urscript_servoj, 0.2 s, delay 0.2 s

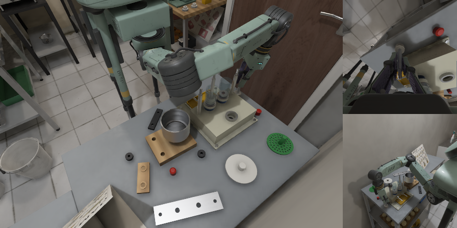R joints 16 113 -78 112 123 -100 36, 504 260 84, -9 -17 -98, 90 -45 0, 11. Torso joints 595. Base. Camera 868 -249 609, -56 27 -78, 50 86 -6
servoj([0.2808, 1.9783, -1.3697, 1.9618, 2.1399, -1.7488, 0.6294])
rq_move(231)
set_torso([0.595])
set_base([0.000, 0.000, 0.0000])

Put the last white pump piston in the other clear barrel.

servoj([0.2837, 1.9864, -1.3623, 1.9505, 2.1519, -1.7550, 0.6425])
rq_move(255)
